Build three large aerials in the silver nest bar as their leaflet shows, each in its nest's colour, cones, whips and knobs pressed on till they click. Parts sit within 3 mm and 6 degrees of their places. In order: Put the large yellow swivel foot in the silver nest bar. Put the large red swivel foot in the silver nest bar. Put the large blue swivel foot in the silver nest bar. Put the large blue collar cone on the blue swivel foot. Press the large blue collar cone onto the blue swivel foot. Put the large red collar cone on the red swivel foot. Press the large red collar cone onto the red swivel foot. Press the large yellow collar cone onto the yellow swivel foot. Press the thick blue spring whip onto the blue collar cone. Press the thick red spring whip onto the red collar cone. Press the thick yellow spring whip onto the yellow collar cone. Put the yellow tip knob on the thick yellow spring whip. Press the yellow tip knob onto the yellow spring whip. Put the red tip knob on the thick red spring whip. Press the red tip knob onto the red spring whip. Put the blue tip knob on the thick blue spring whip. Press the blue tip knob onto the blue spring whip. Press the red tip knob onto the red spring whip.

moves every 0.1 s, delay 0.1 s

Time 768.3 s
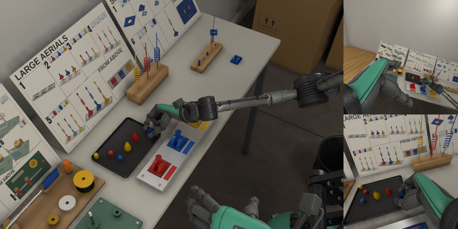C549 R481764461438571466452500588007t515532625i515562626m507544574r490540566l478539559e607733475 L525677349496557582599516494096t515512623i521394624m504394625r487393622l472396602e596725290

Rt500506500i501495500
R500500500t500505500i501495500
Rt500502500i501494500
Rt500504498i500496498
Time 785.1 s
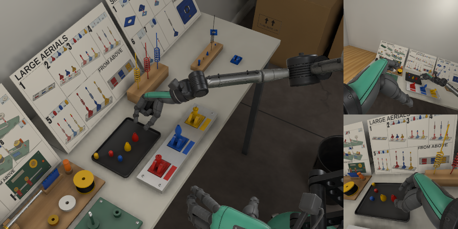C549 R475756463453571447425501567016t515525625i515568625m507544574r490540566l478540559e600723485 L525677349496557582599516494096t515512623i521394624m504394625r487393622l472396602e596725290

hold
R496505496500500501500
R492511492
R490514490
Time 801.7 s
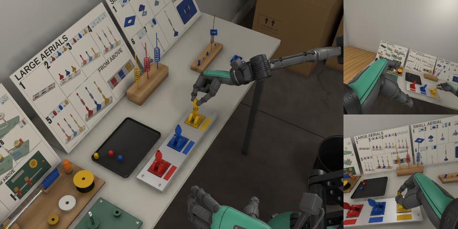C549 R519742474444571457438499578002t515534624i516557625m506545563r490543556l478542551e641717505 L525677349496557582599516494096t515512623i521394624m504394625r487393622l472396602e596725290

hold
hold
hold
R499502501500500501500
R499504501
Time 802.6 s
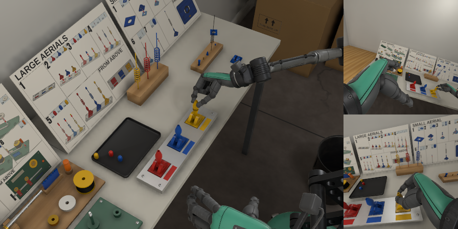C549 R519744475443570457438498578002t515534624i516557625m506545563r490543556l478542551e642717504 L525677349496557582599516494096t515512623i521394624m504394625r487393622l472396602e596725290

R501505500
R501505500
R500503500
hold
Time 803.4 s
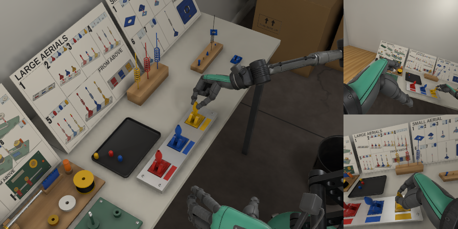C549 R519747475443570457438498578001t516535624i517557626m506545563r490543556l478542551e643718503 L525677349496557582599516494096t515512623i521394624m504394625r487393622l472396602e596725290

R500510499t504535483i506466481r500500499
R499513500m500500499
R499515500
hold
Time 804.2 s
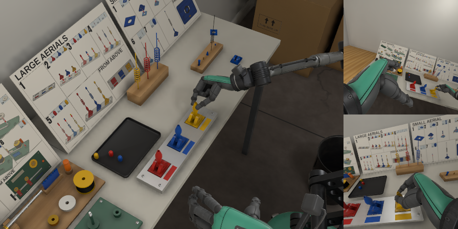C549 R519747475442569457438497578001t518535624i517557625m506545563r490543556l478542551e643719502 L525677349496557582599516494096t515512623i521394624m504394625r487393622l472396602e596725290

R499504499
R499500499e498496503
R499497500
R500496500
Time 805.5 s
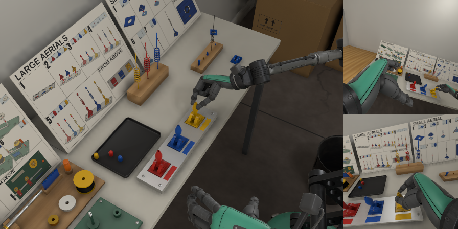C549 R519746475443570457438498578004t515533624i516558626m506545563r490543556l478542551e643718503 L525677349496557582599516494096t515512623i521394624m504394625r487393622l472396602e596725290

R501499501t500498500i500502500
R505494504t500492500i499509500m500498503r500498503l500500502
R509488508t500492500i499510500m500499503r500497504l500499503
R508487511500501500500t500494500i499507500m500499507r500498506l501498506
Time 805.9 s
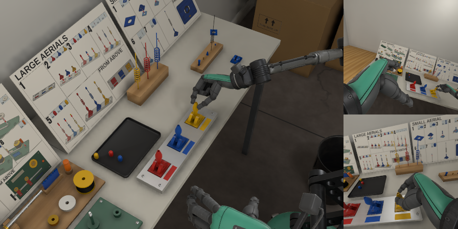C549 R519746475443570457438498578008t515530624i516562626m506545563r490542557l478541551e643717504 L524677349496557582599516494096t515512623i521394624m504394625r487393622l472396602e596725290

R504488514500503500500t500501500i500501500m500500504
R496489523500506500500t500498500i500501500r500500502l500500503
R489489532500509500500m500499504r500500502l500500502
R483489540499512499500r500500502l500500502e486500502
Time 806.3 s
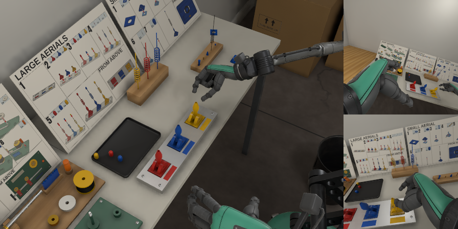C549 R520740484441570460443498582016t515525624i515569626m506544569r490540562l478540557e644713507 L525677349496557582599516494096t515512623i521394624m504394625r487393622l472396602e596725290

R479489544499515499500t500499500i500501500r500500502l501499502e479504499
R476490545500517499500m500501502r500500502l500500501e474509495
R475491544500519499500l500500501e470512492
R475491544500519500500e467511492
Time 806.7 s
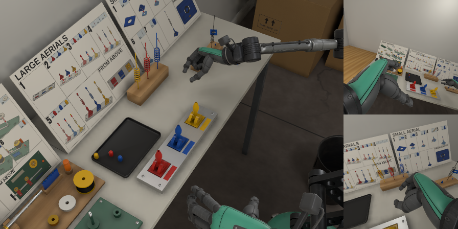C549 R511736503434570473462500593018t515523624i515570626m507543573r490540565l479539559e634715505 L525677349496557582599516494096t515512623i521394624m504394625r487393622l472396602e596725290

R475492544500517500500m500501501e465507492
R476493543500515499500e466503492
R478493539500513500500e468499493
R482496530500508500500
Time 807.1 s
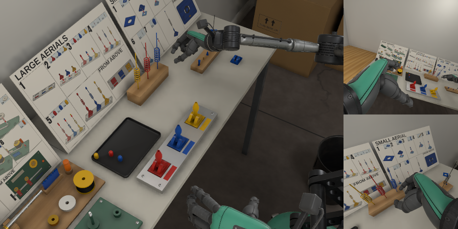C549 R500732522430571488485501599019t515523624i515570626m507544574r490540566l478539560e620717502 L524677349496557582599516494096t515512623i521394624m504394625r487393622l472396602e596725290

R487498520501504500500
R493499510
R497499504
hold
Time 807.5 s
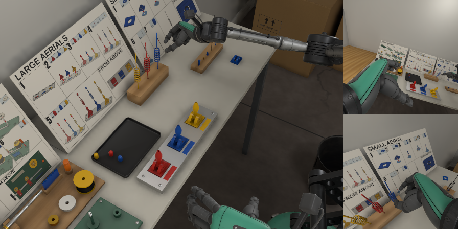C549 R496732529430571492490501599019t515523624i515570626m507544574r490540566l478539560e616716502 L524677349496557582599516494096t515512623i521394624m504394625r487393622l472396602e596725290

hold
hold
hold
R495506500
R489512499
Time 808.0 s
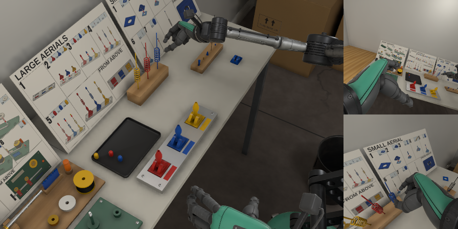C549 R495732529430571493490500600019t515523624i515570626m507544574r490540566l478539560e615716501 L525677349496557582599516494096t515512623i521394624m504394625r487393622l472396602e596725290

R486515499
R487513499t500502500i500496500
R489512500t500504500i500494500
R490510499t500504500i500494499
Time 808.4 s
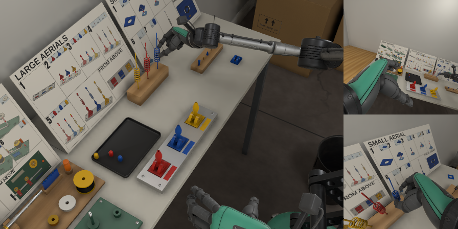C549 R489738529430571493490501600016t515525624i515567626m507544574r490540566l478539560e610718498 L524677349496557582599516494096t515512623i521394624m504394625r487393622l472396602e596725290

R494505499t500504500i500493499
R498501499t500504500i500494500
Ri500496500
Rt500504500i501496500
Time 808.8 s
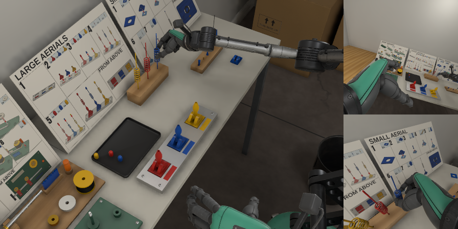C549 R488740529430571493490500600008t515529624i515561626m507544574r490540566l478539560e608718497 L525677349496557582599516494096t515512623i521394624m504394625r487393622l472396602e596725290

Rt500502499
Rt500507498i501492497m500500498r500500499l501500499
Rt501512496i502487495m500500497r500500497l501500497
Rt502513496i502486495m500500497
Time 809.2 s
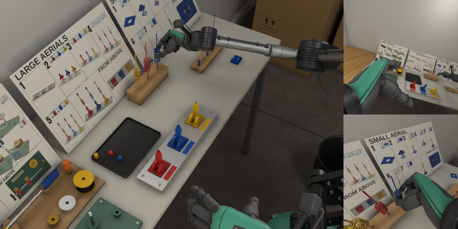C549 R488740529430571493490500600007t515530624i516559625m507544573r490540564l479539559e608718497 L524677349496557582599516494096t515512623i521394624m504394625r487393622l472396602e596725290

Rt502513496m500500497r500500497l501500497
Rm500500497r500500497l501500498
R500498500t501511497i502488496m500500497l500500498
R500491500t501509498i501490497m500500497r500500497l500500498
R501483500t501508498i501491497m500500497l500500498
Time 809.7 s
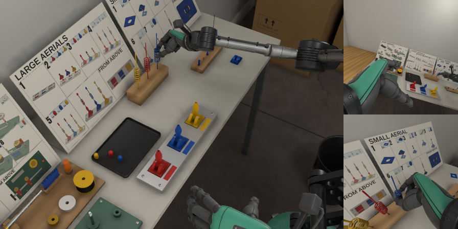C549 R488740529430571493490501600006t515531624i516559625m507544568r490540561l479539555e608718497 L525677349496557582599516494096t515512623i521394624m504394625r487393622l472396602e596725290

R501478500t501507498i501492497m500500497r500501497l500501498
R500478500i501493498m500500497l500501498
R500480498t501507498i501494498m500500497
R501483494t502506499r499501499l500501499
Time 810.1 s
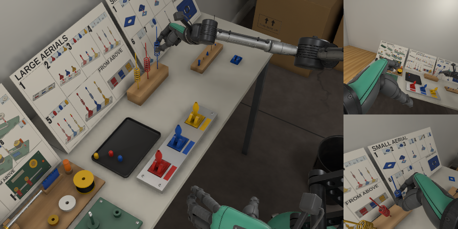C549 R488731529430571493490500600007t515530624i516559625m507544565r490541558l479540552e607716498 L525677349496557582599516494096t515512623i521394624m504394625r487393622l472396602e596725290

R504486484500498500500r499502499e503498504
R506489473500497500500t501506499e507500503
R509490462500495500500i501495499m500500501r500501500
R510488455499493500500
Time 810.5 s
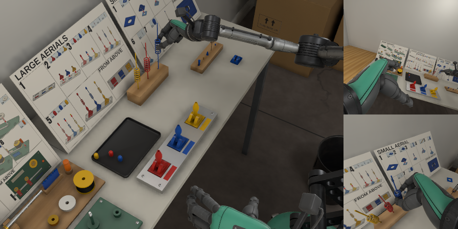C549 R490725520430571491487500599007t516530624i516559625m507544563r490542557l478541552e610716499 L525677349496557582599516494096t515512623i521394624m504394625r487393622l472396602e596725290

R511489451499492499500r500500501
R510489450499492499500l500500501
R510489449499491500500t501505499i501493498e502504499
R511489449499491500500e501503499
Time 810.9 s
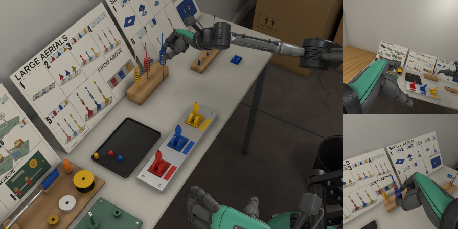C549 R494720500431571483477501597007t515531624i516560626m507544564r490542558l478541552e612718498 L525677349496557582599516494096t515512623i521394624m504394625r487393622l472396602e596725290

R511490450499491499500e499503497
R510489450499491499500
R510490449499491500500
R510491449500491500500
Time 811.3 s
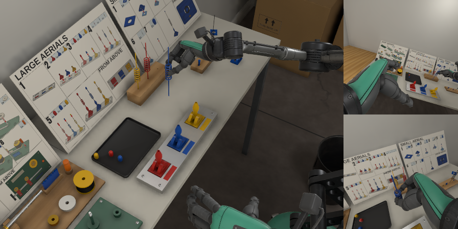C549 R499716478435571474465502594007t516530624i516560626m507544564r490542558l478541553e610720495 L525677349496557582599516494096t515512623i521394624m504394625r487393622l472396602e596725290

R510491452500492499500
R509491455499493499500e488502491
R508493462499495500500
R506495471500496500500
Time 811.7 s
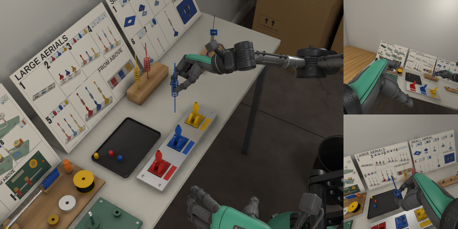C549 R503713458438571467455503589007t516530624i516560626m507544564r490542558l478541553e606722491 L525677349496557582599516494096t515512623i521394624m504394625r487393622l472396602e596725290

R504501482
R502505491
R501505496499499500500
R501503498
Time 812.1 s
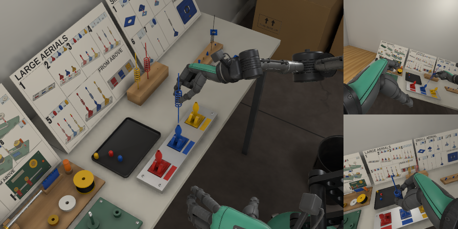C549 R505713451439571465453503588007t516530624i516560626m507544564r490542558l478541553e605723489 L525677349496557582599516494096t515512623i521394624m504394625r487393622l472396602e596725290

R500501500
hold
hold
hold
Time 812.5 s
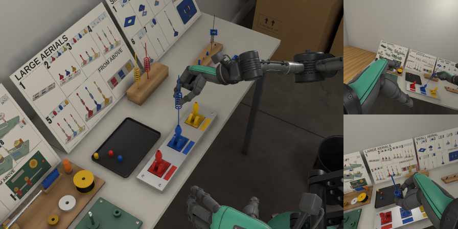C549 R505714451439571464452503588007t516530624i516560626m507544564r490542558l478541553e606723489 L525677349496557582599516494096t515512623i521394624m504394625r487393622l472396602e596725290

R501500500502500501500
R502500501503500501500
hold
hold
hold
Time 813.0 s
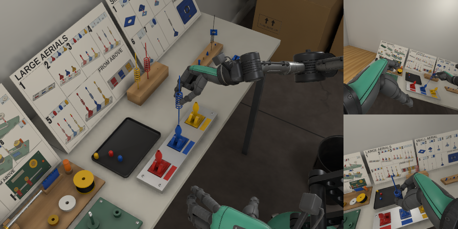C549 R505714451439571466452500588007t516530624i516560626m507544564r490542558l478541553e606723490 L525677349496557582599516494096t515512623i521394624m504394625r487393622l472396602e596725290

R499501500
R499503500
R500503500
R501503500
R501504500
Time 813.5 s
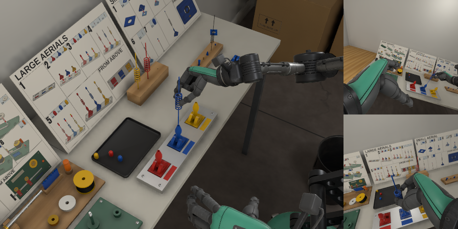C549 R505715451439571466452500588007t516530624i516560626m507544564r490542558l478541553e607724490 L525677349496557582599516494096t515512623i521394624m504394625r487393622l472396602e596725290

R500505500
R500506500
R500505500
R500503500
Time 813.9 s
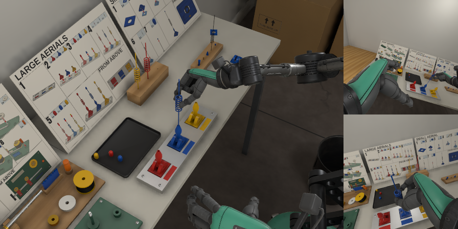C549 R505718451439571466452501588007t516530624i516560626m507544564r490542558l478541553e608724490 L525677349496557582599516494096t515512623i521394624m504394625r487393622l472396602e596725290

hold
hold
hold
R501507500t502514496i502486495m499500502r500499501l501499501
R501515500t503526490i504475488
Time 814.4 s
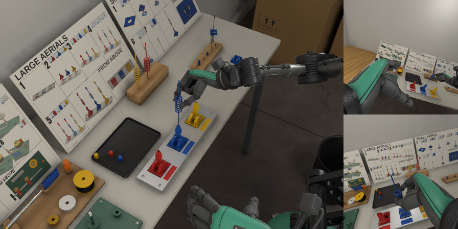C549 R505718451439571466452501588007t516530624i516560626m507544564r490542558l478541553e608724490 L525677349496557582599516494096t515512623i521394624m504394625r487393622l472396602e596725290

R501519500t505535483i507466481m499500500r500500499l501500500
R500519500m500500498r500501498l500501498e507502502
R500515500t504535484i506466481
R500511500
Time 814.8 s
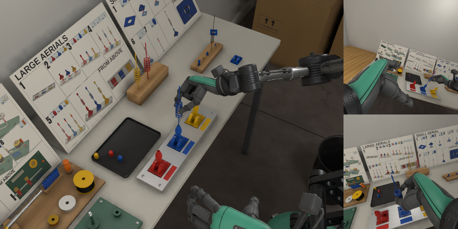C549 R505726451439571466452500588005t516532624i516558625m506544564r490542557l478541552e612726490 L525677349496557582599516494096t515512623i521394624m504394625r487393622l472396602e596725290

R501507500m500501499r500501499
R501506500
R500507500
R500510500
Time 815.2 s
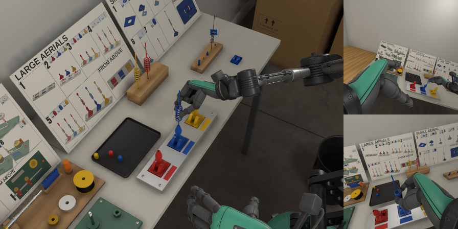C549 R505728451438571466452500588005t516532624i516558625m506545563r490543556l478541551e613726490 L525677349496557582599516494096t515512623i521394624m504394625r487393622l472396602e596725290

R500512499
R500514500
hold
hold
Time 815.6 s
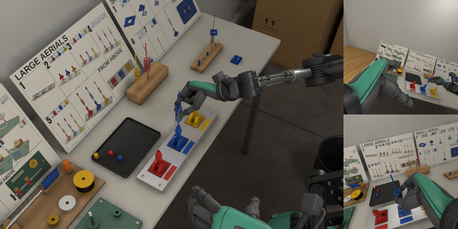C549 R505729452437570466452499588005t518532624i516558625m506545563r490543556l478541551e614727490 L525677349496557582599516494096t515512623i521394624m504394625r487393622l472396602e596725290

hold
R499507499
R500503499
R499500499
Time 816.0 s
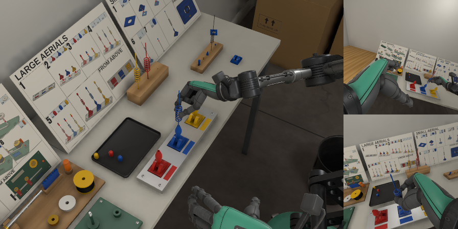C549 R505729451438571466452500588005t517532624i516558625m506545563r490543556l478541551e613727490 L525677349496557582599516494096t515512623i521394624m504394625r487393622l472396602e596725290

R499497499
R500496500
hold
hold
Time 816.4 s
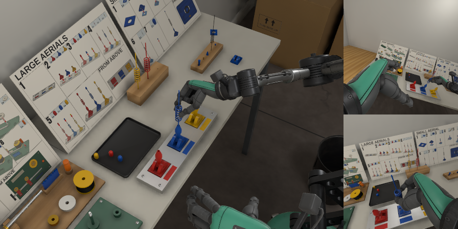C549 R505728451439571466452500588005t516532624i516559625m506545563r490543556l478541551e612727490 L524677349496557582599516494096t515512623i521394624m504394625r487393622l472396602e596725290

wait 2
R500501500t502519494i503481493
R500502499t499500500i500499500
Rt500499500i500501500
Rt500499500i500501500
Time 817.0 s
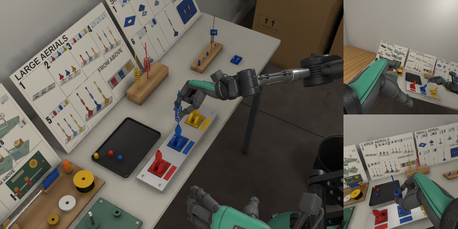C549 R505728451439571466452500588007t516531624i515560626m506545563r490543556l478541551e612727489 L525677349496557582599516494096t515512623i521394624m504394625r487393622l472396602e596725290

Rt500499499i500501499
R502499501t501498499i500502499
R506494503t500492500i499509500m500498503r500498503l500499501
R510488506t500493501m500499504r500499503l501497503
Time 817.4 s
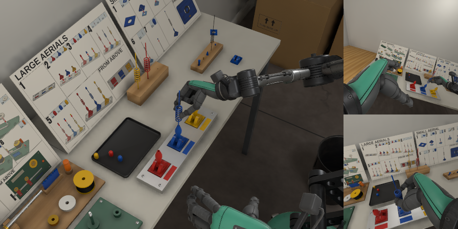C549 R505728451439571466452500588010t516529623i516562625m506545563r490543556l478541551e613727490 L525677349496557582599516494096t515512623i521394624m504394625r487393622l472396602e596725290

R511487510t499496501m500499507r500498507l501498505e506492511
R509488515500501500500
R503492524500503500500m500500503r500500504l500500502
R497498533500505500500m500500502r500500502l500500502
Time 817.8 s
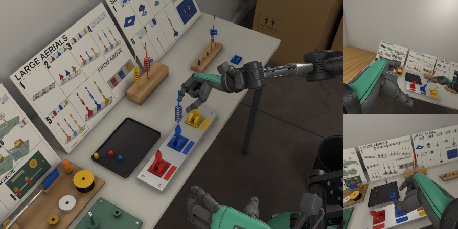C549 R509723457438571467453500588019t515523624i515571626m506544570r490541563l479539556e616724495 L525677349496557582599516494096t515512623i521394624m504394625r487393622l472396602e596725290

R491503541500509501500m500500502r500500502
R487505546499512502500m500500502e503496505
R485506547499514502500m500500502l500500502e499497503
R484507545500515502500m500500502r500499501e494498499
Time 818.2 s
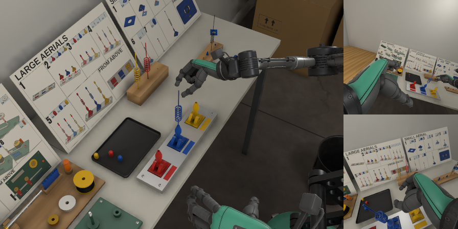C549 R505724475433570475466501594019t515523624i515571626m506543572r490541565l478539558e617722497 L525677349496557582599516494096t515512623i521394624m504394625r487393622l472396602e596725290

R482508544500515502500m500500502e491500496
R482508544500515503500e488500495
R482508544500515503500e487500494
R482509543500514502500e485499494
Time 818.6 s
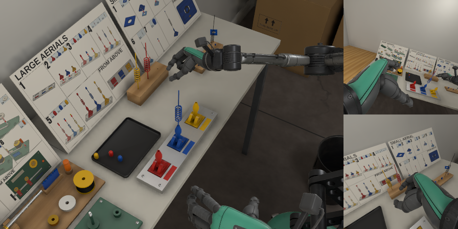C549 R497727494427568490487500599019t515523624i515571626m506543574r490540566l478539559e613722495 L525677349496557582599516494096t515512623i521394624m504394625r487393622l472396602e596725290

R483509541500512502500e484498495
R484509537500510502500e485497495
R487507528500507501500
R491504518
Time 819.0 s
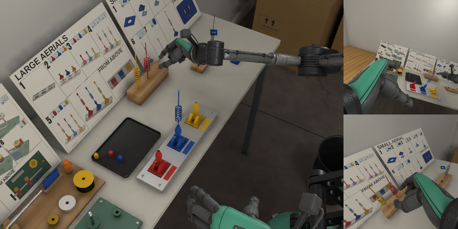C549 R490731511425566501503501600019t515523624i515571626m506543574r490540566l478539559e607721493 L524677349496557582599516494096t515512623i521394624m504394625r487393622l472396602e596725290

R495502508
R498501503
R500500501
hold
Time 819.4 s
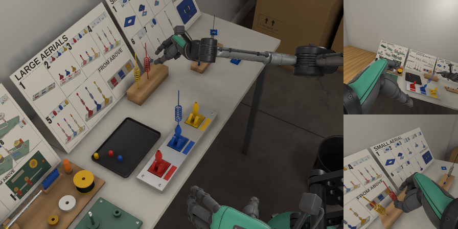C549 R488732515425566502504501600019t515523624i515571626m506543574r490540566l478539559e606720493 L525677349496557582599516494096t515512623i521394624m504394625r487393622l472396602e596725290

R500499500
hold
R499500500
R494505501
R489510502501500500500
R486512503
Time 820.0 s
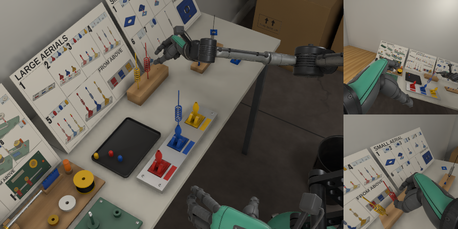C549 R486734515425566503504501600019t515523624i515571626m506543574r490540566l478539559e604720492 L525677349496557582599516494096t515512623i521394624m504394625r487393622l472396602e596725290

R486512502t500503500i500496500
R488510501t500505500i500494500
R490509500t500505500i501494500
R494505500t500505500i501493500
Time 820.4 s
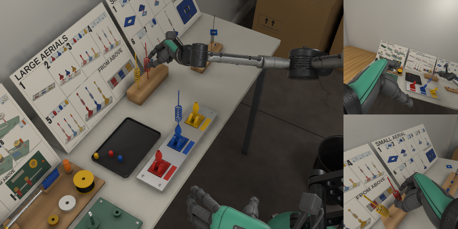C549 R481739516425566503504500600014t515527624i515567626m506543574r490540566l478539559e600720489 L524677349496557582599516494096t515512623i521394624m504394625r487393622l472396602e596725290

Rt500504500i501494500
Rt500504500i501494500
Rt500504500i500498500
Rt500501500i500496499
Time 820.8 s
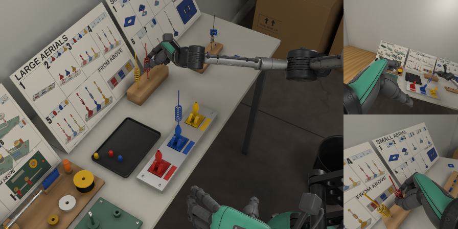C549 R480740516425566503504500600007t515531625i516561626m506543574r490540566l478539559e599720488 L525677349496557582599516494096t515512623i521394624m504394625r487393622l472396602e596725290

Rt500506498i501491497m500500499r500501499l501500499
Rt501511496i502486495m500500497r500500497l501500497
Rt501515495i502484494
Ri502485495m500500497r500500497
